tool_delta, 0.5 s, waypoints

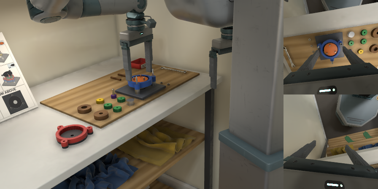R 295 454 1152, 0 100 0, -89 0 -45, 128. L -36 404 1164, 0 100 0, -66 0 -75, 102. Base. Camera 486, -3 39 92, 100 7 0

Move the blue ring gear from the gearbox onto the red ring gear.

R500500500500500500500 L499499523500500499500 B500500500
